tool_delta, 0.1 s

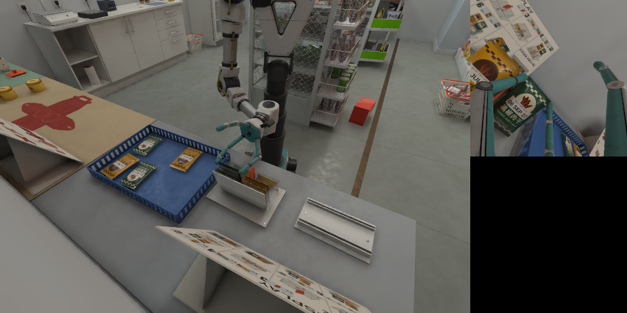R -40 455 484, -53 4 -85, -79 -37 48, 125, tips 0 -58 200, 95 55 195, -32 21 201. Base. Camera 617, -2 68 74, 100 3 0

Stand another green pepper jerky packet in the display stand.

R496499498500500500485t500501500m501497500 B500500500
